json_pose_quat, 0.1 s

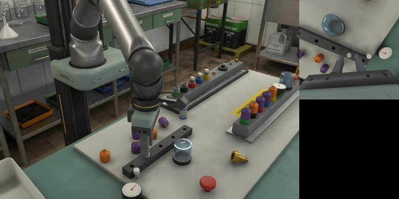R 655 -274 67, 0 0 -100, 50 -87 0, 32. Camera 1079 -722 542, -59 65 -48, 74 68 0
{"arm": {"position": [0.655, -0.274, 0.067], "rotation": [0.001, -0.966, -0.257, -0.001], "gripper": 0.032}}

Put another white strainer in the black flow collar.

{"arm": {"position": [0.656, -0.273, 0.060]}}
